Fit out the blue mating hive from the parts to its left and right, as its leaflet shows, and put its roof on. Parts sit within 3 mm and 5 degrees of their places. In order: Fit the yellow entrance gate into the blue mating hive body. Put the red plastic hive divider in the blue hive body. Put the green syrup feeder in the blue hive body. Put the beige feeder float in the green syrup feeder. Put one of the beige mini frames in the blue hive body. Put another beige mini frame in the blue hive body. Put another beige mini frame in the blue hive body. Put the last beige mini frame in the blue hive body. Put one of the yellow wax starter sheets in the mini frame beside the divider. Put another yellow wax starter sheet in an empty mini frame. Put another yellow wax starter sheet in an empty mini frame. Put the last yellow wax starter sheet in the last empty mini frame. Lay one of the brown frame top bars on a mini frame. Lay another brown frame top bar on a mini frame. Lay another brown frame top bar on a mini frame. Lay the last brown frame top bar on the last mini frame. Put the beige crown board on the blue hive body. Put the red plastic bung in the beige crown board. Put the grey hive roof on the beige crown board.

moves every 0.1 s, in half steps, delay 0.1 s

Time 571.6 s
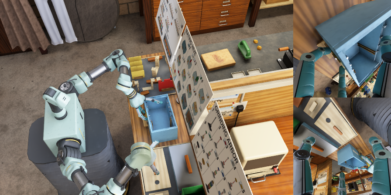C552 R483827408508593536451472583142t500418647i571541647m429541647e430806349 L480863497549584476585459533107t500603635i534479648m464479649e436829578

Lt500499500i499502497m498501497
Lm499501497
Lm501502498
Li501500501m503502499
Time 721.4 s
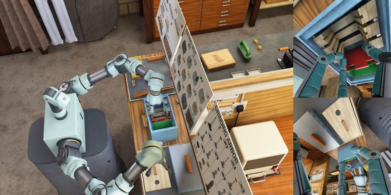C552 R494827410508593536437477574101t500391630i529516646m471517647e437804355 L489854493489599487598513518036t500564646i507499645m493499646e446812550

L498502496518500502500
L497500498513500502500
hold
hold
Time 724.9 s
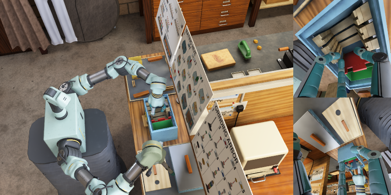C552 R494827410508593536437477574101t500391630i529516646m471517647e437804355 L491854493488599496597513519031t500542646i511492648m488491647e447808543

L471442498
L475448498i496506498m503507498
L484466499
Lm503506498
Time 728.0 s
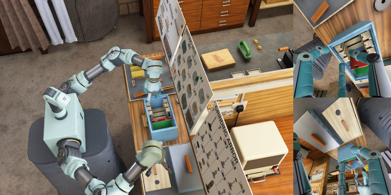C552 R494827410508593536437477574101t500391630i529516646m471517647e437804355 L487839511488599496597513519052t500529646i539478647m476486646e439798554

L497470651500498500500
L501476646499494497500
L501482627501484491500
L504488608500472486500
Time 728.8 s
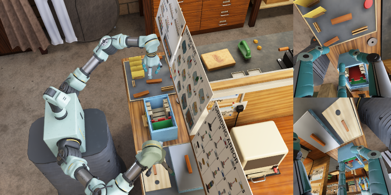C552 R494827410508593536437477574101t500391630i529516646m471517647e437805355 L489833549498600494594504535052t500529646i539477647m476486646e426796574

L505500558497454475500
L506502557499454473500
L506502554499452473500
L506504554499452473500
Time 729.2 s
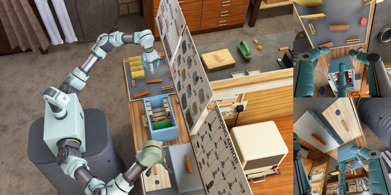C552 R494827410508593536437477574101t500391630i529516646m471517647e437805355 L490833558513599494582493557052t500529646i539477647m476486646e421800584

L505504551499452473500
L507506552499454473500
L507506552497454475500
L508508553497454475500e480542535
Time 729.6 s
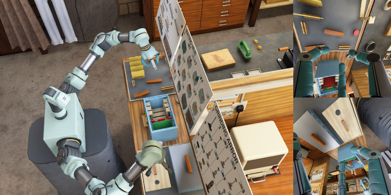C552 R494827410508593536437477574101t500391630i529516646m471517647e437805355 L492834566527596499564483575052t500529646i539477647m476486646e416805591

L509508556497452475500
L511510557499452473500
L513514561499454473500
L513516564497456475500
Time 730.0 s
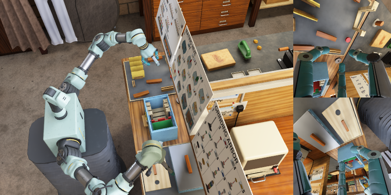C552 R494827410508593536437477574101t500391630i529516646m471517647e437804355 L494835575540592506540477589052t500529646i539477647m476486646e412811596

L517520573498462477500
L520526582499468483500
L530534601500478488500
L536544617
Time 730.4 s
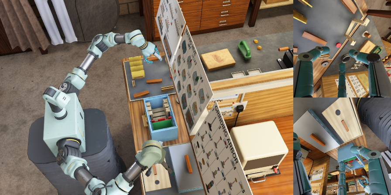C552 R494827410508593536437477574101t500391630i529516646m471517647e437804355 L497838585548586514517474595052t500529646i539477647m476486646e409816600

L543552628
L545560632
L544566627
L540568614
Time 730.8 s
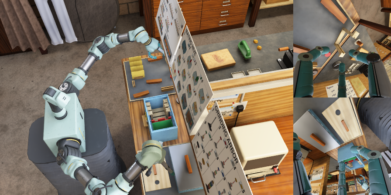C552 R494827410508593536437477574101t500391630i529516646m471517647e437805355 L504846604549585517512474596052t500529646i539477647m476486646e409822601

L530560586
L521548559
L510530533
L505516515
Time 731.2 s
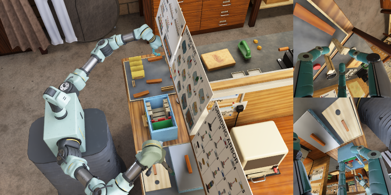C552 R494827410508593536437477574101t500391630i529516646m471517647e437804355 L510856619549585517512474596052t500529646i539477647m476486646e413826600

hold
hold
hold
hold
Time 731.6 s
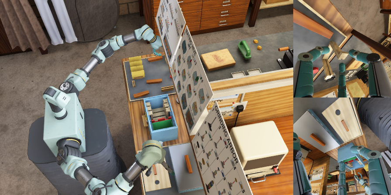C552 R494827410508593536437477574101t500391630i529516646m471517647e437804355 L511858621550585517512474596052t500529646i539477647m476486646e414828600

hold
hold
L497496498
L498496496
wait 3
L498504496
L498514496
L498522496
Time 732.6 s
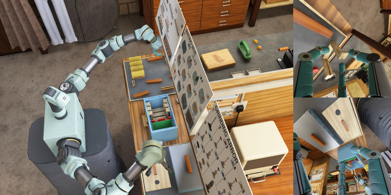C552 R494827410508593536437477574101t500391630i529516646m471517647e437804355 L511858621550585517512474596052t500529646i539477647m476486646e414828600

L498524499
L498516499
L498508499
hold
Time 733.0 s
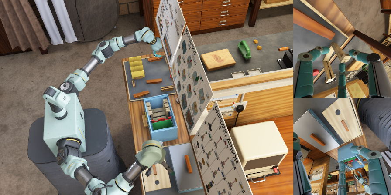C552 R494827410508593536437477574101t500391630i529516646m471517647e437804355 L511862620550585517512474596052t500529646i539477647m476486646e414830600

hold
hold
Lt500490500m508505500
Lt500489500
Lm508505500
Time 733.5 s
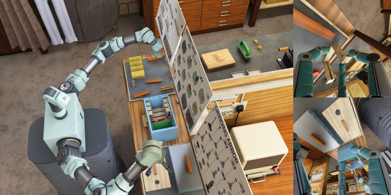C552 R494827410508593536437477574101t500391630i529516646m471517647e437804355 L511862620550585517512474596050t500527646i539477647m477486647e414830600

Lt500494500m506504500
Lt500492499m510507498
Lt500489498m510508497
Lt500487496m512510495
Lt500486494m513512493
Lt500485492m512514493
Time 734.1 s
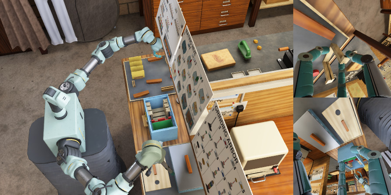C552 R494827410508593536437477574101t500391630i529516646m471517647e437804355 L511862620550585517511474596041t500519648i539477647m482488649e414830600

Lt500485490m511516492
hold
hold
hold
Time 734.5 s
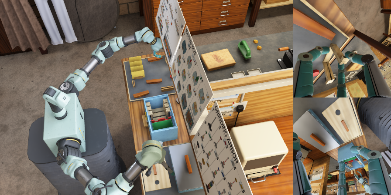C552 R494827410508593536437477574101t500391630i529516646m471517647e437804355 L511862620550585517512474596040t500517646i539477647m482487648e414830600

hold
L496486495
L493472488
L485456464500504500500
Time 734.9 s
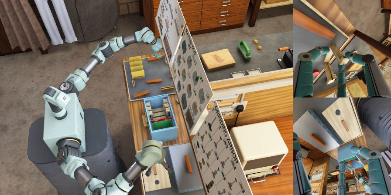C552 R494827410508593536437477574101t500391630i529516646m471517647e437804355 L511862620550585517512474596040t500517645i539477647m482487648e414830600

L477448440500510500500
L470448418500524500500
L467456407500534500500
L467468407500544500500
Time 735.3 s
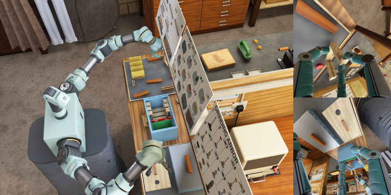C552 R494827410508593536437477574101t500391630i529516646m471517647e437804355 L508856613550585515516474595040t500515644i539477647m481486649e411827602

L471478412500548500500
L474486419500552500500
L475490424500552500500
L476494430500552500500
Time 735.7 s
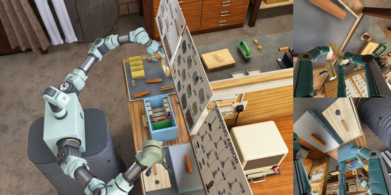C552 R494827410508593536437477574101t500391630i529516646m471517647e437804355 L504852599553585503537473589040t500515644i539477647m481486649e407826604

L478494431498552499500
L479496434498552499500
L480498435498552499500
L481498438500550500500
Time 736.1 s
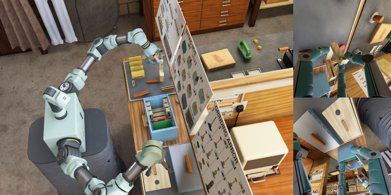C552 R494827410508593536437477574101t500391630i529516646m471517647e437804355 L501851588552585489560473575040t500515644i539477647m481486649e406827605

L481498438500550500500
L482496436500550500500
L482496436500552500500
L482496436500552500500
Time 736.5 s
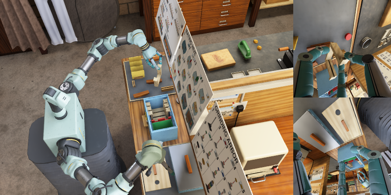C552 R494827410508593536437477574101t500391630i529516646m471517647e437804355 L498851578547585476578473557040t500515644i539477647m481486649e406828605

L482496436500552500500
L482496436497550501500
L480496435497550501500
L482494433497550501500
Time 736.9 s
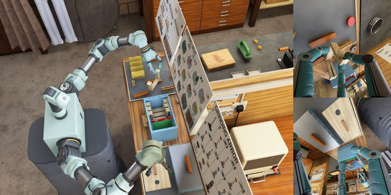C552 R494827410508593536437477574101t500391630i529516646m471517647e437804355 L496851568539585464590473534040t500515644i539477647m481486649e409827603

L481496430500552500500
L480496428500552500500
L478500424500552500500
L477504418500550500500
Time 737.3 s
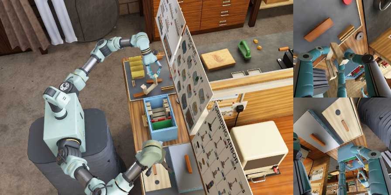C552 R494827410508593536437477574101t500391630i529516646m471517647e437804355 L493851558527585455596474509040t500515644i539477647m481486649e413827600

L474512412500550500500
L473524406500542500500
L471536405500534500500
L476540420498522499500
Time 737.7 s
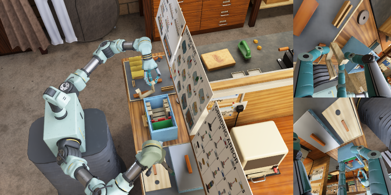C552 R494827410508593536437477574101t500391630i529516646m471517647e437804355 L489853545515585449595474483040t500515644i539477647m481486649e418827597

L480536442
L487524468
hold
hold
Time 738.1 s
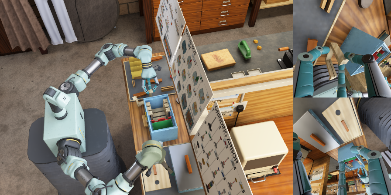C552 R494827410508593536437477574101t500391630i529516646m471517647e437804355 L486859534510585448593473474040t500515644i539477647m481486649e420831596

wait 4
L497498501
hold
L497500501
hold
hold
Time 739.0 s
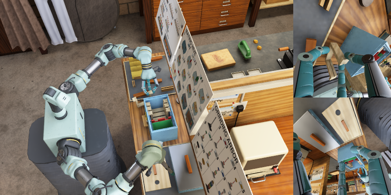C552 R494827410508593536437477574101t500391630i529516646m471517647e437804355 L486859533510584447593473475040t500515644i539477647m481486649e420831596

L499498502
hold
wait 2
L498498499501504503500
L500500500499508504500
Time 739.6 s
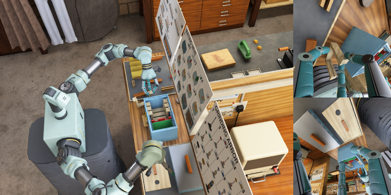C552 R494827410508593536437477574101t500391630i529516646m471517647e437804355 L486860534510584447593473475040t500515644i539477647m481486649e420831596

L503502499497514508500
L506504499496518509500
L507506497495520508500
L507506497495520508500
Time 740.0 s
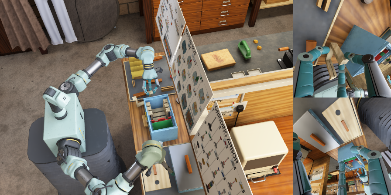C552 R494827410508593536437477574101t500391630i529516646m471517647e437804355 L486860533503584446592476468040t500515644i539477647m481486649e422831594

L507508497496520507500
L506508499496518507500
L503512499
L500516500
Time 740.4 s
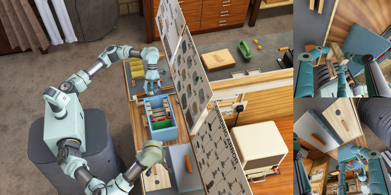C552 R494827410508593536437477574101t500391630i529516646m471517647e437804355 L488862533494583444589479460040t500515644i539477647m481486649e426830590

hold
L497508501
hold
hold
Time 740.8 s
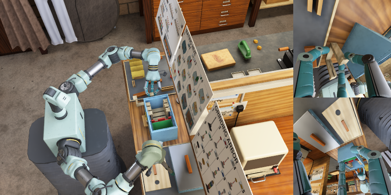C552 R494827410508593536437477574101t500391630i529516646m471517647e437804355 L488864533492582444589480458040t500515644i539477647m481486649e427831589

hold
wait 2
Lt500513500m497498500
Lt500510498m496497500
Lt500508496m494497500
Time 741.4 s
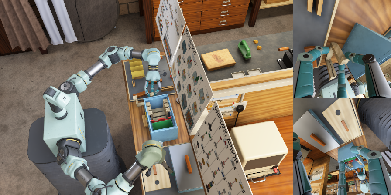C552 R494827410508593536437477574101t500391630i529516646m471517647e437804355 L488864533493582444589480458043t500520644i539477647m480487649e427831589

Lt500508499m496497500
Lt500504503m498500499
Lm500502498
Lt500500503
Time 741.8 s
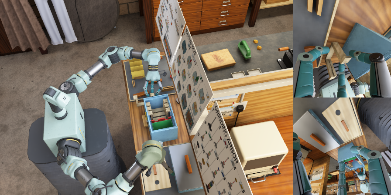C552 R494827410508593536437477574101t500391630i529516646m471517647e437804355 L488864533493582444589480458052t500529644i539477647m476484648e427831589

Lt500499502
hold
Lt500500501m499500500
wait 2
L494488498
L489476498
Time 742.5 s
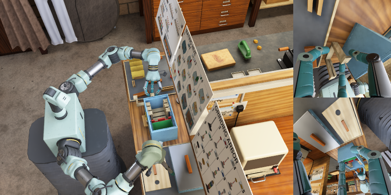C552 R494827410508593536437477574101t500391630i529516646m471517647e437804355 L488864533493582444589480458052t500528647i539477647m476486647e427831589

L482456498
L476444496
L476444496
L479452499
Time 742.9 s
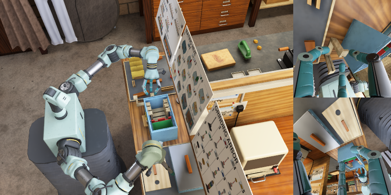C552 R494827410508593536437477574101t500391630i529516646m471517647e437804355 L486858533493582444589479458052t500528647i539477647m475486647e426829590

L487470498
hold
hold
hold
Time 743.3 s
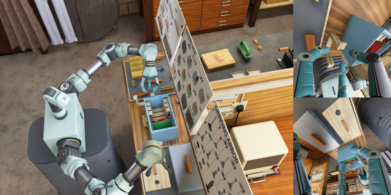C552 R494827410508593536437477574101t500391630i529516646m471517647e437804355 L484854532493582444589480458052t500528647i539477647m475486647e425826590

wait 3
Lt500518500i490506501m507504501
Li494504503
Lt500518500i493504503
Lt500510500i493504503m508505500
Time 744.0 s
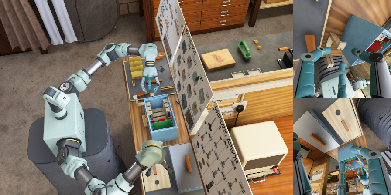C552 R494827410508593536437477574101t500391630i529516646m471517647e437804355 L484854532493582444589480458053t500541647i533481648m479488648e425826590

Lt500505500i492505501m509505499
Li490506500m509505499
Li489507499
Li489506498m503502499
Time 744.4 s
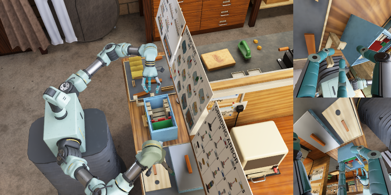C552 R494827410508593536437477574101t500391630i529516646m471517647e437804355 L484854532493582444589480458046t500550647i526485650m488493648e425826590

Li488506497
Li489506497
hold
hold
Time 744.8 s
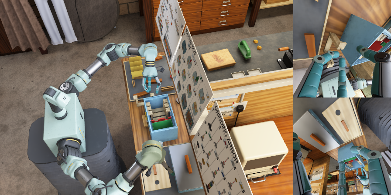C552 R494827410508593536437477574101t500391630i529516646m471517647e437804355 L484854532493582444589480458034t500550647i513492648m491495647e425826590

hold
L488496497503498502500
L480494494507494504500
L472494491513488506500
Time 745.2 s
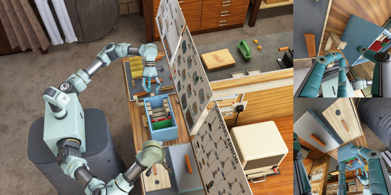C552 R494827410508593536437477574101t500391630i529516646m471517647e437804355 L483854532492583444589480458031t500550647i509495647m491495647e425826590

L470494490519480508500
L470494490525474509500
L472492489530470510500
L473494490531468511500
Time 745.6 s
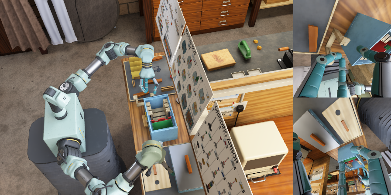C552 R494827410508593536437477574101t500391630i529516646m471517647e437804355 L479853531494588452593488466031t500550647i509495647m491495647e424824591

L476494489533466512500
L476494489533466512500
L476494489533466512500
L476496489533466512500
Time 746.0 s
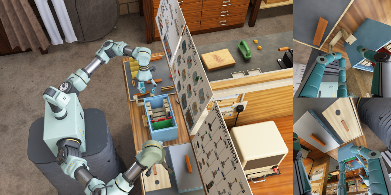C552 R494827410508593536437477574101t500391630i529516646m471517647e437804355 L476853530496594467598498482031t500550647i509495647m491495647e424819590

L475498491533466512500
L475498491532468514500
L475500491532468514500
L475502491530470512500
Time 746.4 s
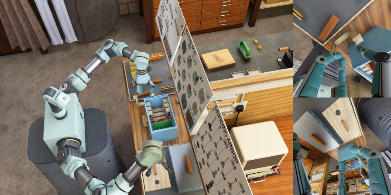C552 R494827410508593536437477574101t500391630i529516646m471517647e437804355 L473853529494598483600506500031t500550647i509495647m491495647e426814586

L475506491527472510500
L477510492522478507500
L478512493516484505500
L483512496
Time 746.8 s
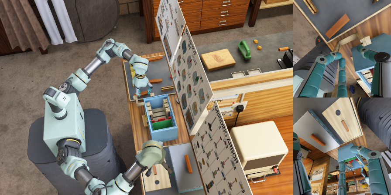C552 R494827410508593536437477574101t500391630i529516646m471517647e437804355 L469854527490599495598510515031t500550647i509495647m491495647e428810582

hold
L494502501502498501500
hold
L497498501
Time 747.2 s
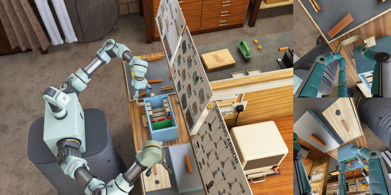C552 R494827410508593536437477574101t500391630i529516646m471517647e437804355 L468856527489599498598511518031t500550647i509495647m491495647e429810581

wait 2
L499500502500504500500
L501502503500506500500
L501504506498510499500
L503508507498510499500
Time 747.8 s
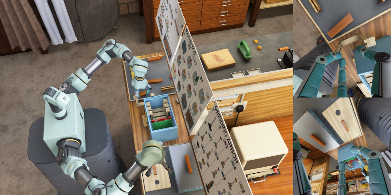C552 R494827410508593536437477574101t500391630i529516646m471517647e437804355 L468856527489599498598511517031t500550647i509495647m491495647e429809581

L501514506498508499500
L498522503
L496524502
L494524501
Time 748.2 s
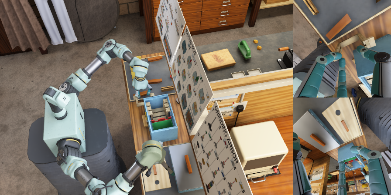C552 R494827410508593536437477574101t500391630i529516646m471517647e437804355 L469858528489599498599511513031t500550647i509495647m491495647e429811581

hold
hold
L497502501
hold
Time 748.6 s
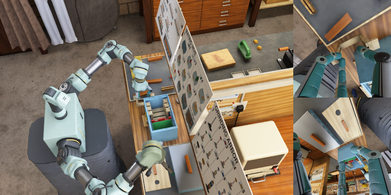C552 R494827410508593536437477574101t500391630i529516646m471517647e437804355 L468861528489599498599511513031t500550647i509495647m491495647e429813582

hold
Lt500515500
hold
hold
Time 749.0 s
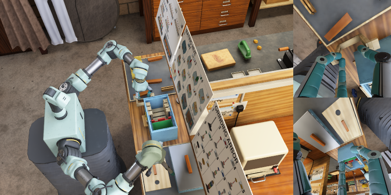C552 R494827410508593536437477574101t500391630i529516646m471517647e437804355 L468861528489599498599511513035t500557647i509495647m491495647e429813582

Lt500514498
Lt500518497i500497501m500497501
Lt500521495i500494501m501494501
Lt500523494i500490503m501490502
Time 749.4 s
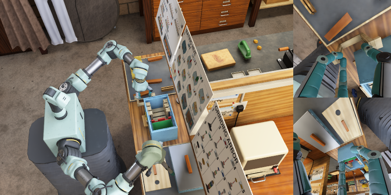C552 R494827410508593536437477574101t500391630i529516646m471517647e437804355 L468861528489599498599511513037t500563647i508499646m491499646e429813582

Lt500524493i501485504m500485503
Lt500524492i504482505m497483504
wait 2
L499484502
L499464502
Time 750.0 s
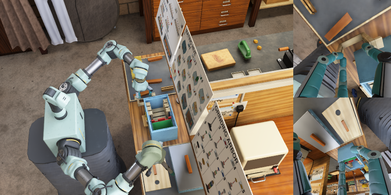C552 R494827410508593536437477574101t500391630i529516646m471517647e437804355 L468861528489599498599511513036t500564647i507499646m493499645e429813582

L503430502
L507398500
L512372496
L517358492501498498500
